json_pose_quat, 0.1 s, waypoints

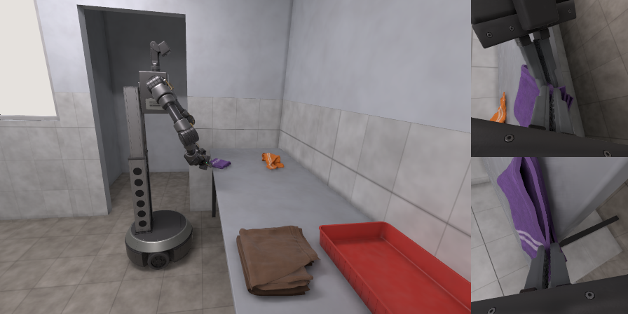R 434 -96 21, 59 66 -46, -31 -34 -89, 5. L 416 -66 32, 57 -68 -47, -30 36 -88, 4. Base. Camera 186 -1798 638, 25 92 -30, 97 -24 4
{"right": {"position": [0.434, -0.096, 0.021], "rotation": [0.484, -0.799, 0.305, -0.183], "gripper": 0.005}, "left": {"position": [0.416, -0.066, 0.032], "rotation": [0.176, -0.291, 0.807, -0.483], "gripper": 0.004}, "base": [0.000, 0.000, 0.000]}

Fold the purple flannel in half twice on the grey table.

{"right": {"position": [0.434, -0.096, 0.020], "rotation": [0.484, -0.799, 0.305, -0.184], "gripper": 0.000}, "left": {"position": [0.416, -0.066, 0.033], "rotation": [0.176, -0.291, 0.806, -0.484], "gripper": 0.005}, "base": [0.001, 0.000, 0.000]}
